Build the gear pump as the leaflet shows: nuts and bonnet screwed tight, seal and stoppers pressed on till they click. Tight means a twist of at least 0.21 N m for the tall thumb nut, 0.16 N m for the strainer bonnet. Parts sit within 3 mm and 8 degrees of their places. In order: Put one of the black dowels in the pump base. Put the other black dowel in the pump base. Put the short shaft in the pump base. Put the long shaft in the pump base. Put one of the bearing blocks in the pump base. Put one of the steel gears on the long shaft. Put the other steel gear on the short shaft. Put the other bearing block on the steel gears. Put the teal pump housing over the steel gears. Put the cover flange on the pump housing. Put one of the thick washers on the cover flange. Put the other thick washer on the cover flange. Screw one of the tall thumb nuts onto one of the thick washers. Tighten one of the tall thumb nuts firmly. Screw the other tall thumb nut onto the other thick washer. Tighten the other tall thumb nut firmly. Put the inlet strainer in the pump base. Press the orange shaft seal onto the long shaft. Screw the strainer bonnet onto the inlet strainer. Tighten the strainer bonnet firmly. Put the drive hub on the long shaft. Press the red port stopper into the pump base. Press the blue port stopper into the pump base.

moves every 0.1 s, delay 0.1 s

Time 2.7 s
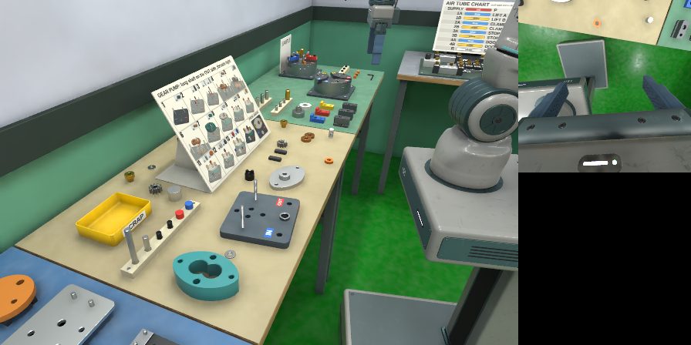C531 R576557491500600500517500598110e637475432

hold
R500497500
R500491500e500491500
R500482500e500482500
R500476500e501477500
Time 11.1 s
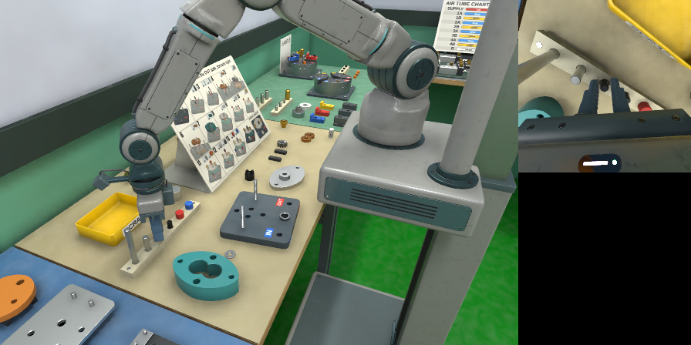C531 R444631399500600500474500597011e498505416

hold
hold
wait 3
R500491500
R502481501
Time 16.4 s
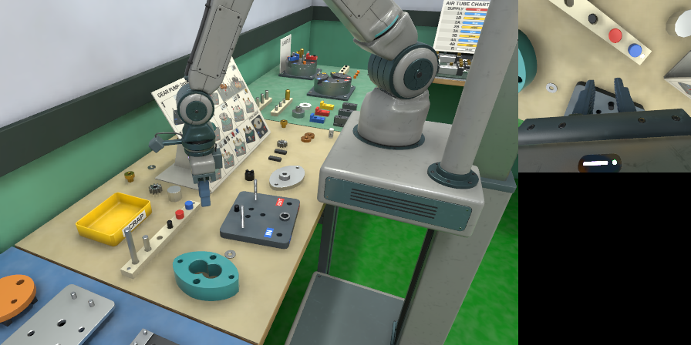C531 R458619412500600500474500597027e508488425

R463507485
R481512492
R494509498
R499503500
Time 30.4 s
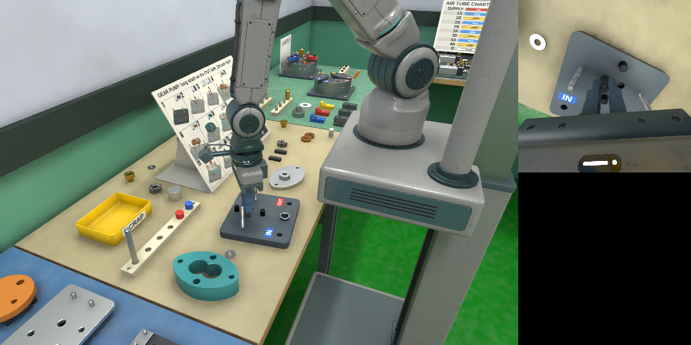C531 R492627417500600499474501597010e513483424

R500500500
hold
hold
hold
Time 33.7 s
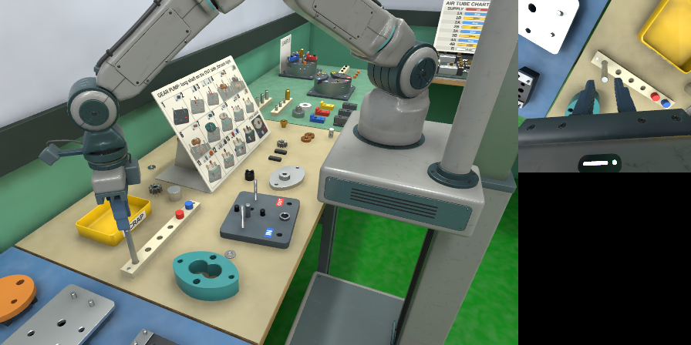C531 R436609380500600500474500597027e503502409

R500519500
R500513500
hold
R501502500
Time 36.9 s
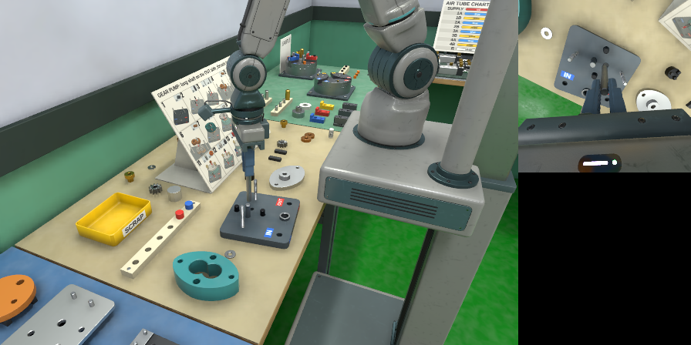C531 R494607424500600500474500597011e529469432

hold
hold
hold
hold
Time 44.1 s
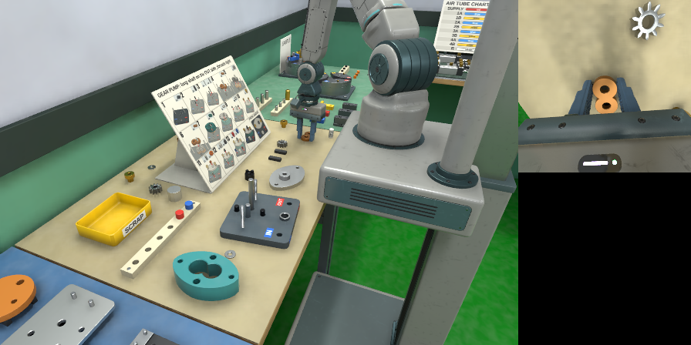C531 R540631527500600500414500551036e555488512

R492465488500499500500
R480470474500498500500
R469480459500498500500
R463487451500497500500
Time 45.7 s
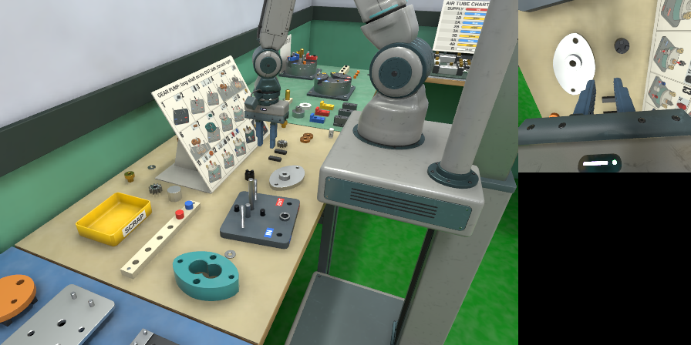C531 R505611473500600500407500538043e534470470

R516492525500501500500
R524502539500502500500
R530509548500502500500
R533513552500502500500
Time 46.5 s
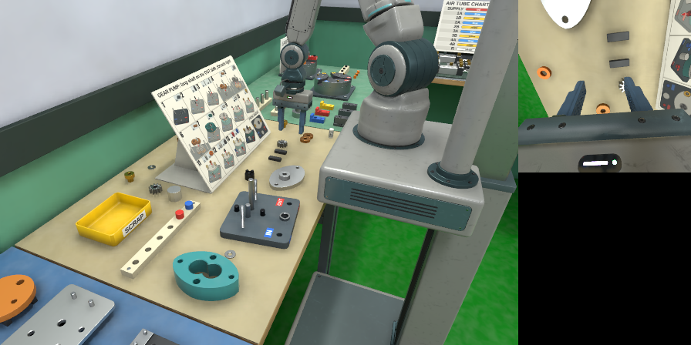C531 R530619512500600500410500544056e550475495

R530516548
R526517540500501500500
R517517526
R508516513
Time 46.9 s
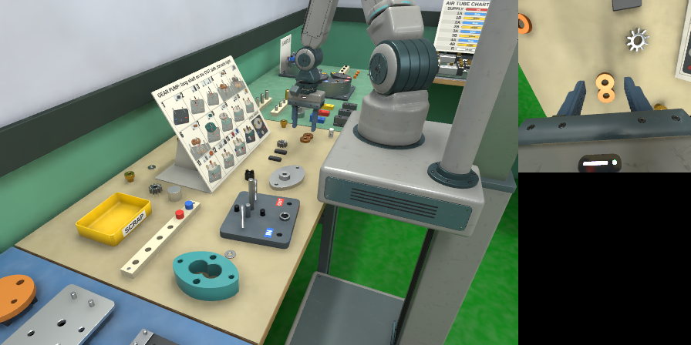C531 R539626526499600499411500545056e560482508

R502510504
hold
hold
hold
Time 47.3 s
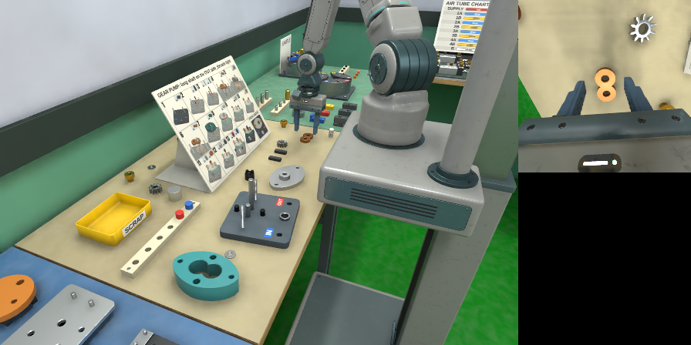C531 R540627527500600500411500545056e558484510

hold
R499505499
R499510499
R499514500
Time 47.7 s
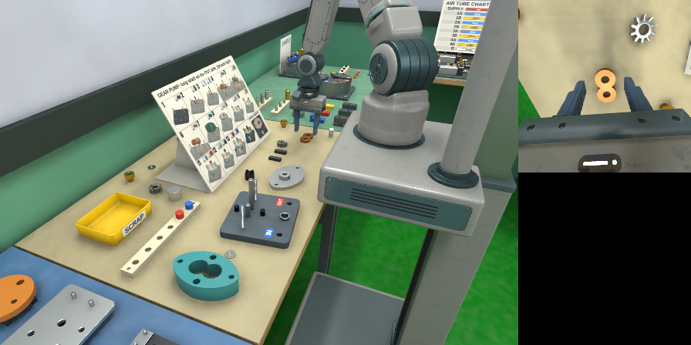C531 R539630526500600500411500545056e557486511

R499515500
R500513500
R500509500
R501506500
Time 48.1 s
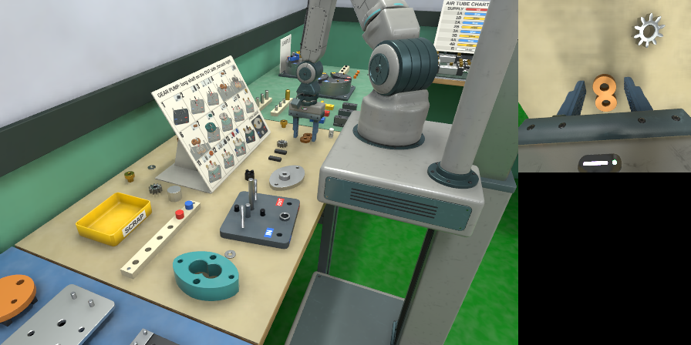C531 R539635527500600500411500545056e553490513

hold
hold
hold
R500500500500500500486
R500501500
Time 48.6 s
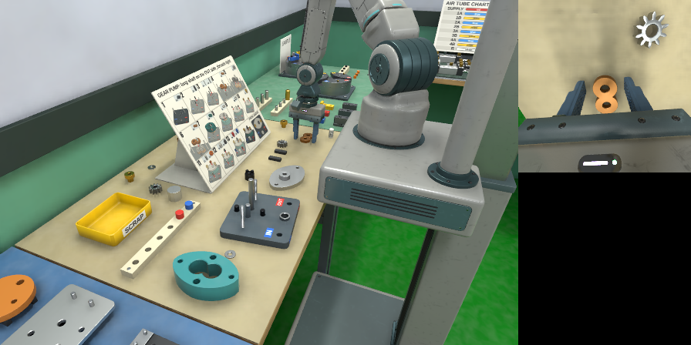C531 R539636527500600500411500545047e552491514

hold
hold
R500500500500500500484
hold
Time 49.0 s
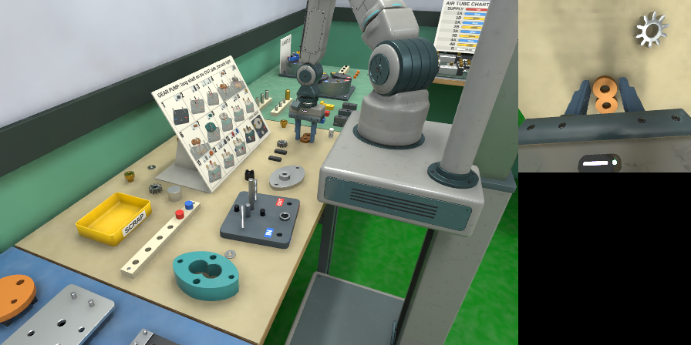C531 R539636527500600500411500545035e552491514

hold
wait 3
R500490500
R499478498
R495467492
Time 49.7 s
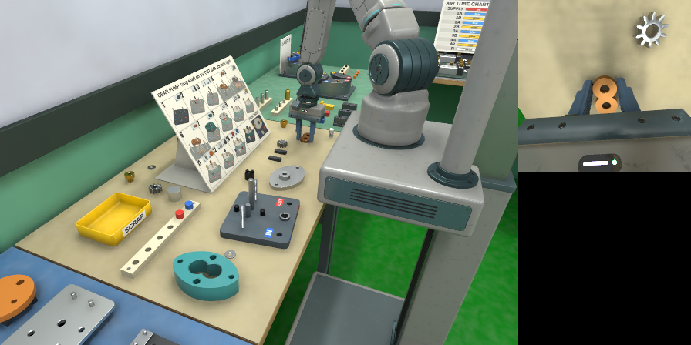C531 R539633527500600500411500545035e555487512

R488463483
R475470468500498500500
R464481454500497500500
R459488446500497500500
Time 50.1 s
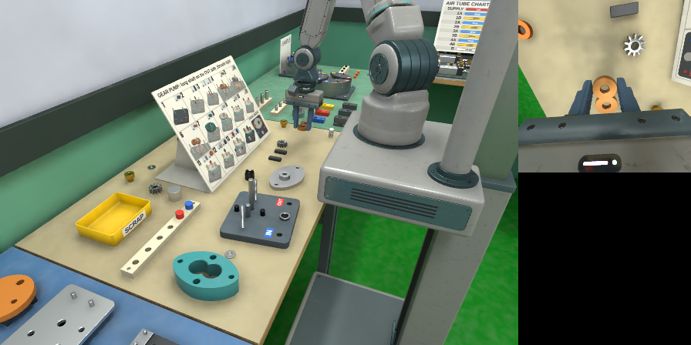C531 R530620514499600500410500543035e552477499

R459490444500497500500
R462491443500497500500
R464491442500496500500
R467491440500496500500
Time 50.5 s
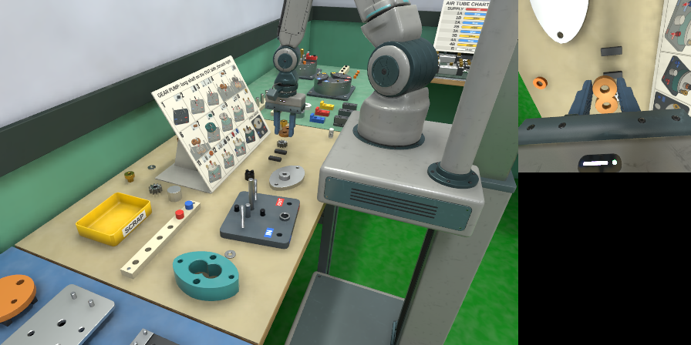C531 R515616493500600500408500540035e538473482

R470491438499496500500
R473491437499496500500
R476490436500496500500
R480491435500496500500
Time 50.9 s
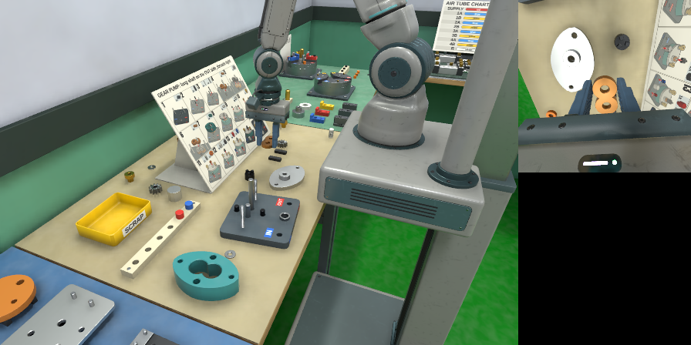C531 R503612467500600500406500534035e530470465

R483491434500497500500e493496457
R486491433499497500500e496497458
R489491433499496500500e498498462
R490491437e499500468
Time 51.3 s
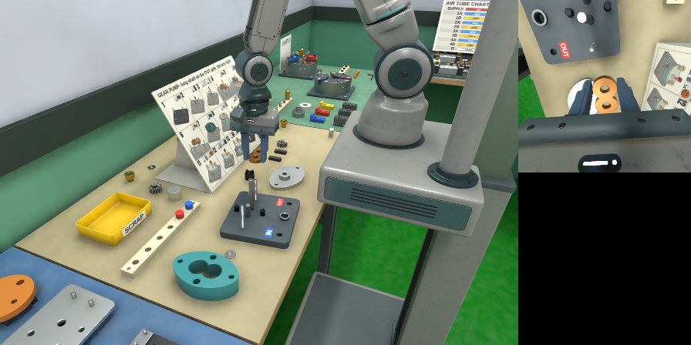C531 R496609439500600500405500530035e528469447

R492493444500498500500
R494496459500498500500
R496499473
R498500488
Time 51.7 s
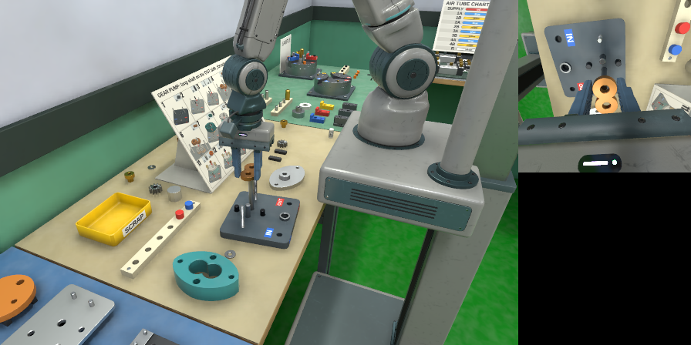C531 R492606418500600500404500527035e527470437

hold
R500499500
hold
hold
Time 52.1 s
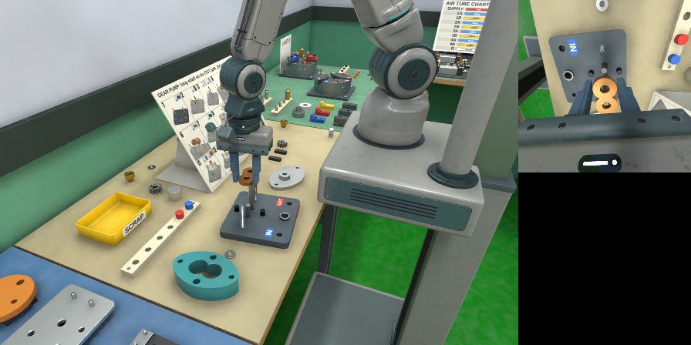C531 R492606416500600500404500527035e527470437

R500502500
R500504500
R500505500
R500505501
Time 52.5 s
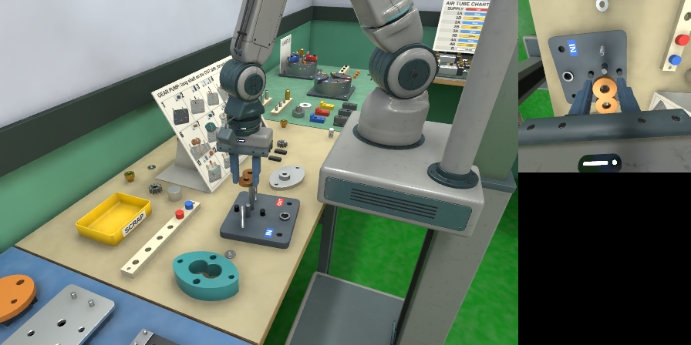C531 R492608416500600500404500527035e526471437

R501505501
R501505501
R500505500
R500505500
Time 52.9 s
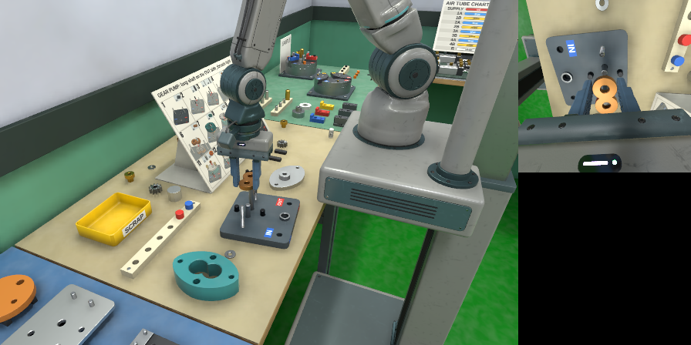C531 R492610416500600500404500527035e524472436

R500505500
R500505500
R500505500
R500505500
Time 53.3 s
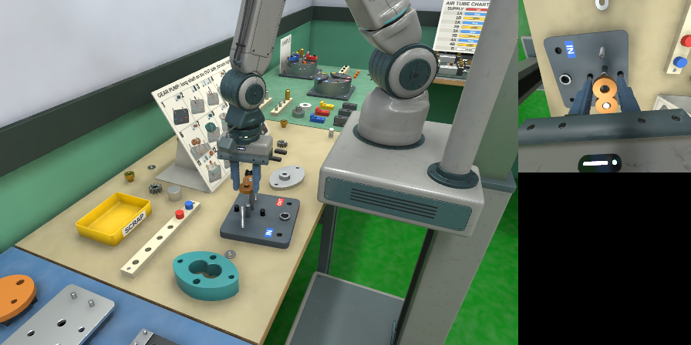C531 R492613416500600500404500527035e522473435

R500505500
R500505500
R500505500
R501506500
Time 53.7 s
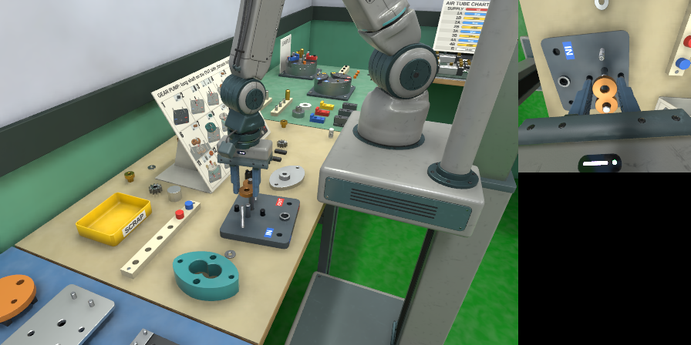C531 R492615416500600500404500527035e520475434

R501505500
R500505501
R500505501
R500505500
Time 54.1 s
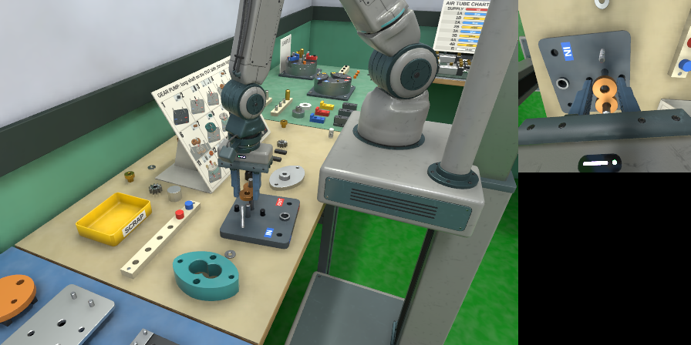C531 R492618416500600500404500527035e518476433

R500505500
R500505500
R500505500
R500505500
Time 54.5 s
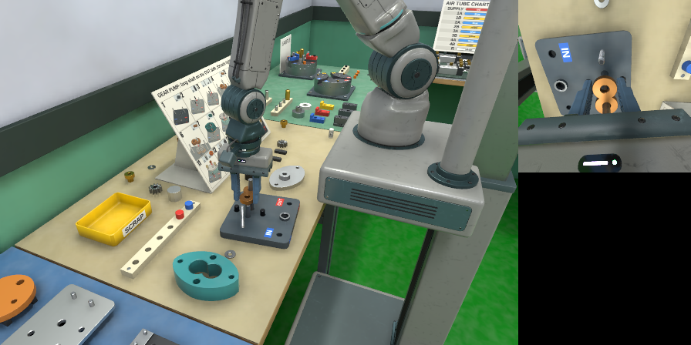C531 R492620416500600500404500527035e517478431

R500505500
R500505500
R500505500
R500505500
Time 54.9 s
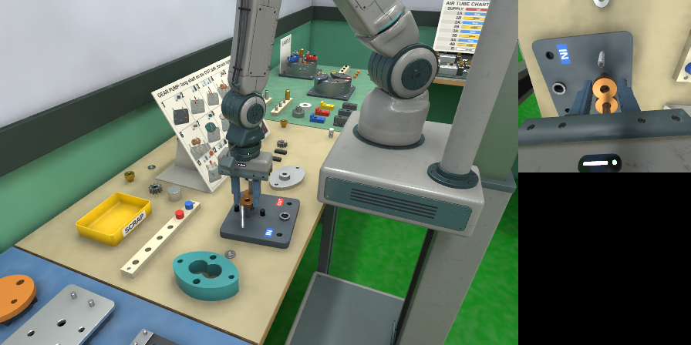C531 R492622416500600500404500527035e515480430

R500505500
R500505501
R500505501
R500505500
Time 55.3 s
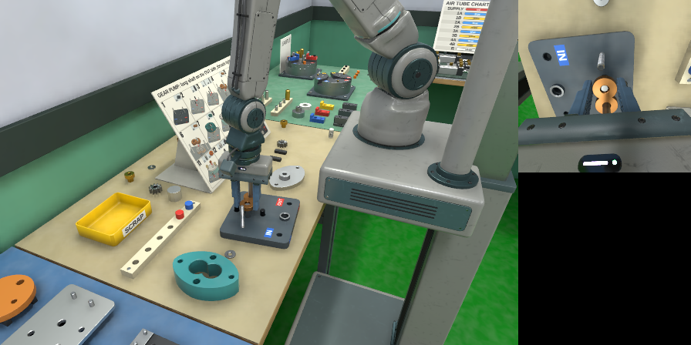C531 R492625416500600500404500527035e513481429

R500505500
R500505500
R500505500
R500505500
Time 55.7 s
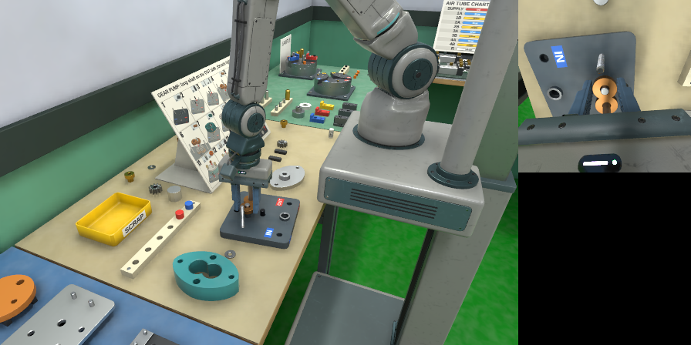C531 R492627416500600500404500527035e512483428

R500505500
R501505500
R501505500
R500505500
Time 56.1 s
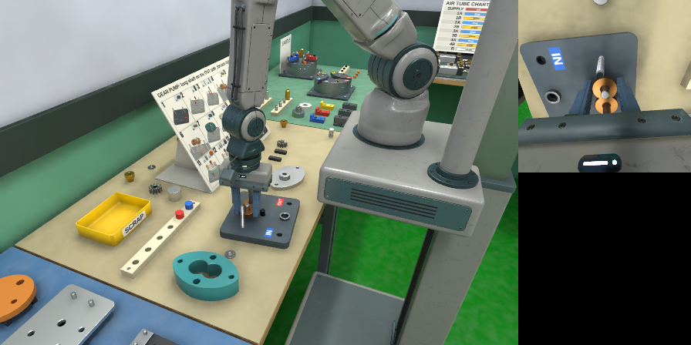C531 R492630416500600500404500527035e510485427

R500505500
R500505500
hold
hold
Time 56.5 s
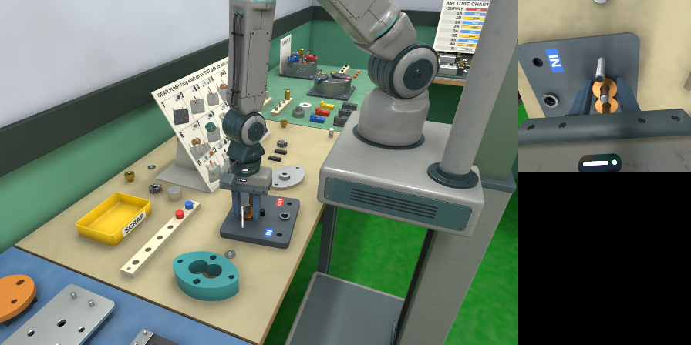C531 R492631416500600500404500527035e509487426

hold
R500501501500500500514
R500501501500500500508
hold
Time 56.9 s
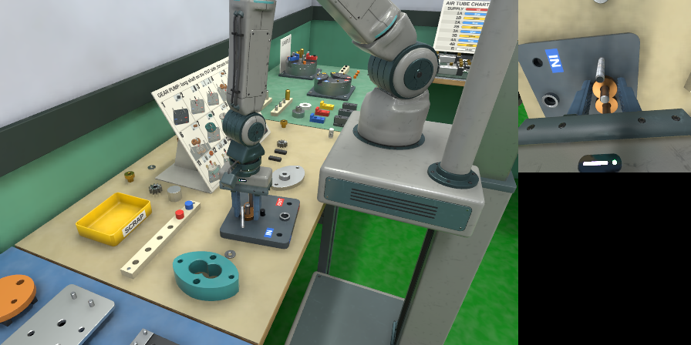C531 R492632416500600500404500527043e509487425

hold
R501498500
R500490500
R500481500
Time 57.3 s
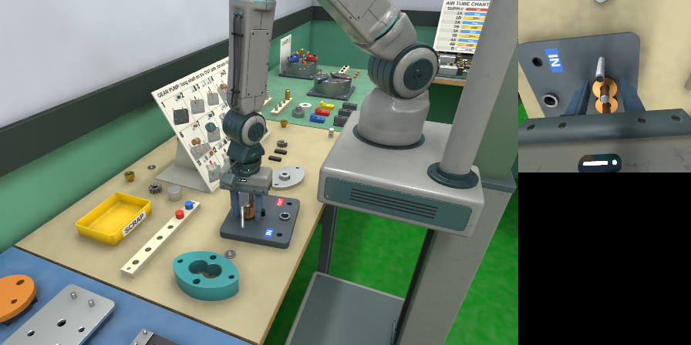C531 R492629416500600500404500527043e510486426

R500472500
R501465501500500500511
R501459505
R503458513
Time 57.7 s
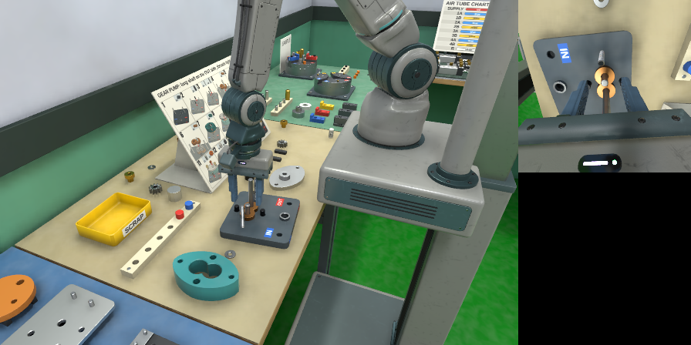C531 R492616417500600500404500527054e520475434

R508465530499501500500
R512476547499502500500
R515492558500503500500
R516505561500504500500
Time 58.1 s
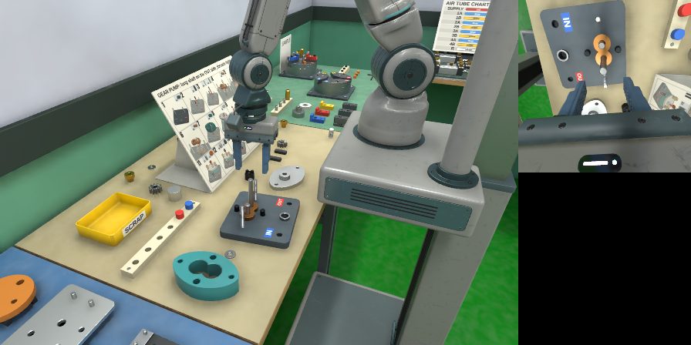C531 R498606437499600499404500530054e532467448

R516511561500504500500
R517511562500504500500
R517510562501503500500
R516511562501503500500
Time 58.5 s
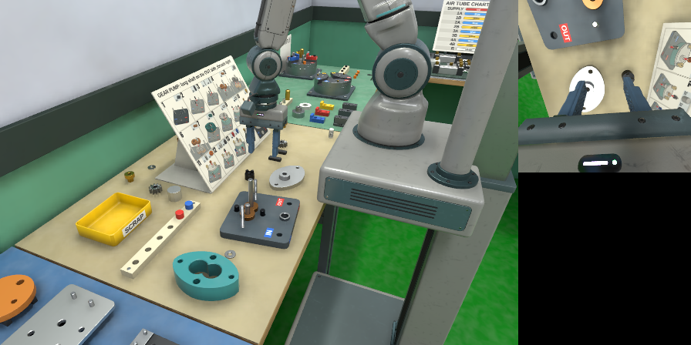C531 R504610460499600499406499534054e533468462

R516511561500504500500
R516511562500504500500
R516510562501504500500
R516511561501504500500
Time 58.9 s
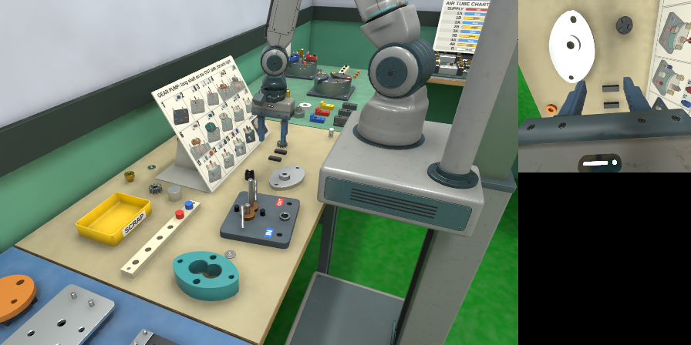C531 R511615486499600499408500539054e537472480

R516511562501504500500
R517511561500503500500
R515513555500502500500
R512517545501502500500
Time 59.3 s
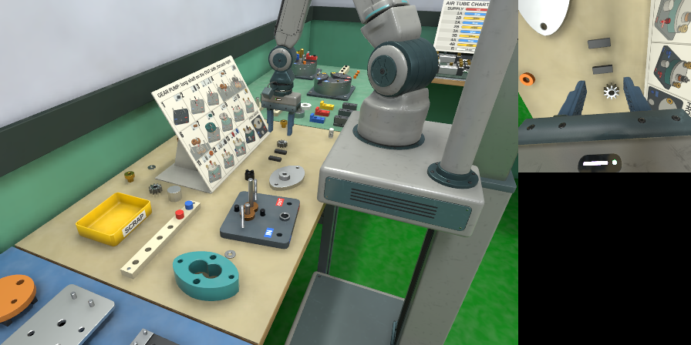C531 R518621513499600499410500544054e546479498

R507518528
R503517513
R501510503
hold
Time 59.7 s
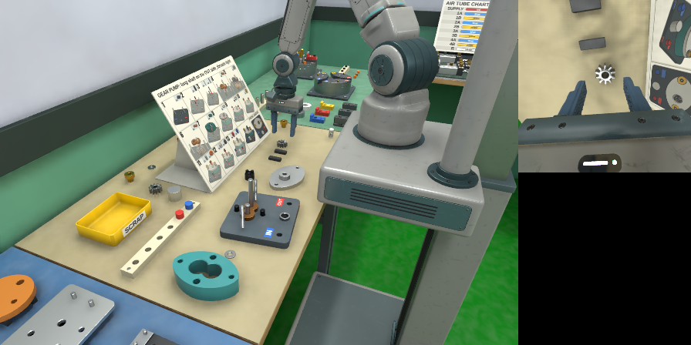C531 R520627519499600500410499544054e545484504

hold
hold
hold
R499504499500502500500
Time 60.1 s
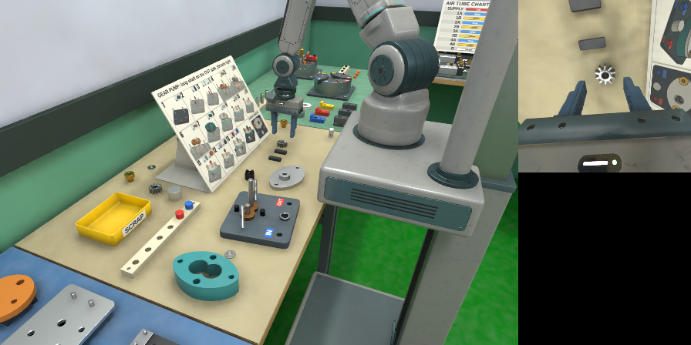C531 R520627519499600500410499545054e544484504

R498509498500503500500
R498514498500503500500
R498516499500504500500
R499514499
